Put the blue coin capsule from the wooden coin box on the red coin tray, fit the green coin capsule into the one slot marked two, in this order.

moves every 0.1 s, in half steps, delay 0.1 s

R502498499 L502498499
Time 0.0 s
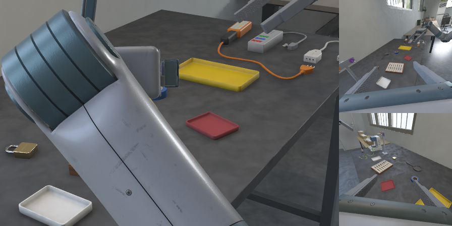C526 R542585538419550470471511595128e665601552 L481561406503539592600498498128e537591316

L501502506499498498500
L499508514496494498500
L497518530494486497500
L491526545490480494491
L490538562486472492500
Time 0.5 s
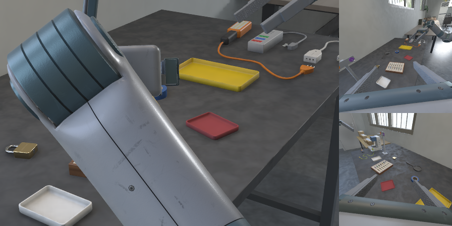C526 R542585538419550470471511595128e665601552 L480562408501540592600497501128e537591317

L485546576484466489490
L483552585481462488500
L481556590481460488491e482516560
L481556590481460488500e478516573
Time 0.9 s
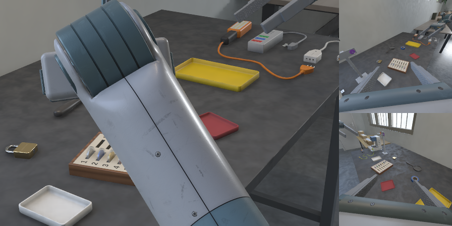C526 R542585538419550470471511595128e665601552 L478570419488549587598492518109e536593321

L482558592480458486490
L481556590478458487500
L482556592480458489491
L481556590480458489500
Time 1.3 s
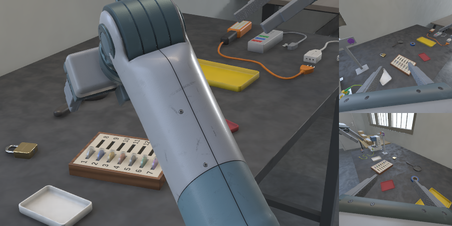C526 R542585538419550470471511595128e665601552 L475580434474560576590488541090e532595333

L481558590481458488490
L480560588478458487500
L482562587478458487491
L483562585478458487500
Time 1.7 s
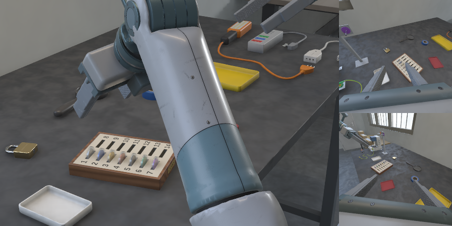C526 R542585539419550470471511595128e665601552 L471590449462570561577488562071e529596351

L484564584478458487490e479474610
L485568581478458487500e468452591
L484574575478458487491e461434579
L485574562481462488500e463430571
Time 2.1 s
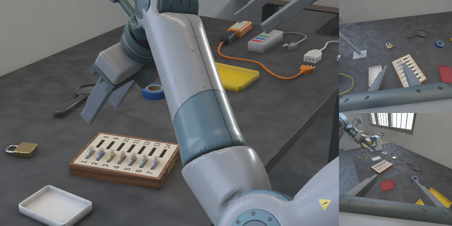C526 R542585539419550470471511595128e665601552 L468601464456580542560491580052e525593369

L488572551484466489500e470434564
L491564536486470492500e477444555
L493554527489476493500e483452550
L495540519491482493500e487460540
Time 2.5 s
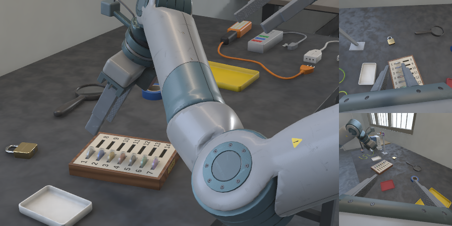C526 R542585539419550470471511595128e665601552 L466613474455586524542497591043e520582380

L496528514495488496500e490470531
L498516508496492498500e495480524
L499510503
L500504500499496498500
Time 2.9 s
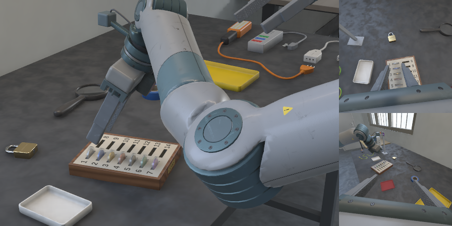C526 R542585539419550470471511595128e665601552 L465619477455588516533500594043e518577385

hold
hold
hold
hold
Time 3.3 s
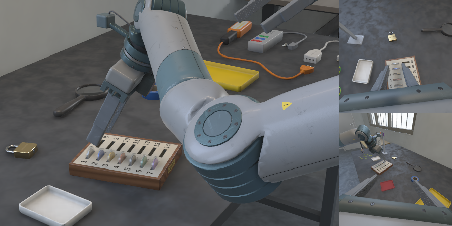C526 R542585539419550470471511595128e665601552 L465620477456588515532500595043e518576387

hold
L502498496
L502496496
L501496495
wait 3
L499506498499500498500
L497514499
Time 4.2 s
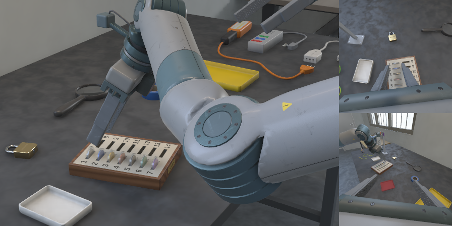C526 R542585539419550470471511595128e665601552 L465619477456588515532500595043e518576386

L496524500499500494500
L493532500499500494500
L493532500499500494500
L493532500
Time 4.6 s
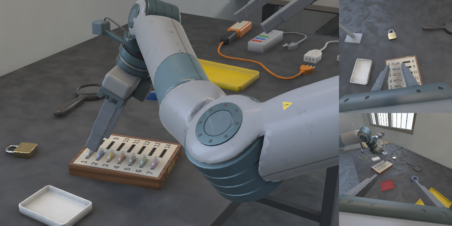C526 R542585539419550470471511595128e665601552 L464624477458590514532500595043e519577388

L496526500
L497520499
L499514498
L499510498
